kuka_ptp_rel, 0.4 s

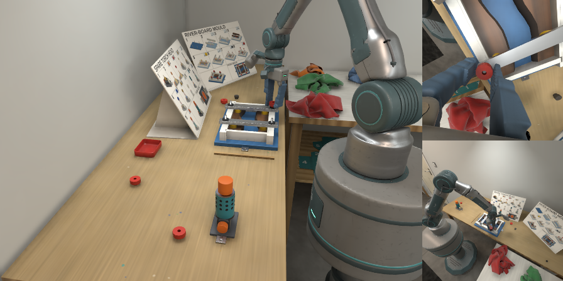R joints 60 33 108 1 40 73, 292 -453 78, 1 1 -100, 72 -70 0, 31. Torso joints 165. Base. Camera 355 831 598, 12 -87 -48, -99 -13 0

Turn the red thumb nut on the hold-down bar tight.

PTP_REL {A1 1.51, A2 -0.38, A3 0.77, A4 0.43, A5 -0.62, A6 49.51}
GRIP(0.3)
